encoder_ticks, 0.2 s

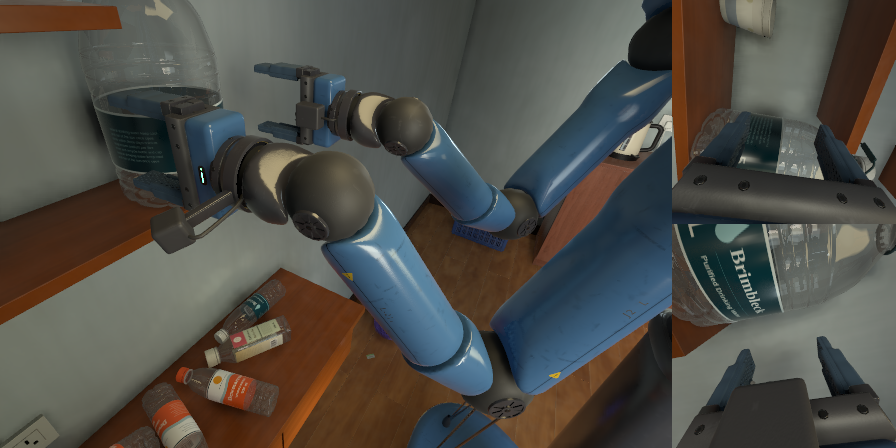R joints -50 31 101 -57 -58 -51, 610 172 619, 100 8 0, 0 0 100, 78. L joints 30 13 131 30 -58 -106, 591 400 619, 100 9 0, 0 0 100, 78. Torso joints 819. Camera 245 600 760, 39 -73 -56, -86 -50 6
1478,2401,3193,1400,1386,1464,78,2386,2199,3544,2384,1383,838,78,819

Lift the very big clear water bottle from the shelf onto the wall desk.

1497,2420,3157,1410,1407,1472,78,2358,2215,3514,2355,1403,847,78,819
